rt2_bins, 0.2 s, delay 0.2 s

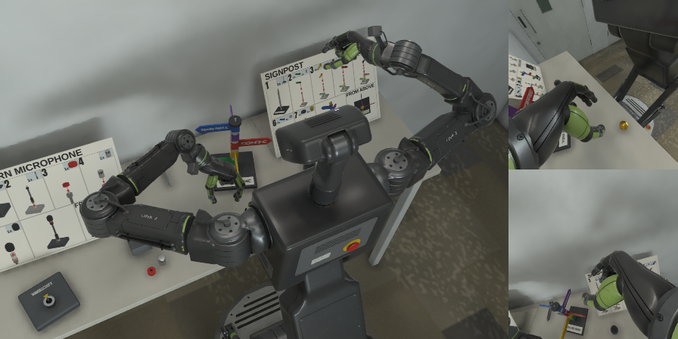R 382 -222 498, 33 70 -64, 90 -43 0, 26, tips 15 18 124, 15 76 126, 6 43 74, -10 40 66, -21 39 60. L 280 117 169, -39 9 -92, 24 97 -1, 49, tips 15 -15 124, 23 -79 125, 6 -79 125, -10 -40 66, -22 -39 60. Base. Camera -491 480 1590, 48 -28 -83, -44 -90 5

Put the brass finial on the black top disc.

0 128 128 128 128 128 128 186 128 128 128 128 128 128 128 128 128 128 128 128 128 128 128 116 137 106 119 102 113 125 128 128 128 128 128 128 128 128 128 128 128 128 128 128 128 128 128 128
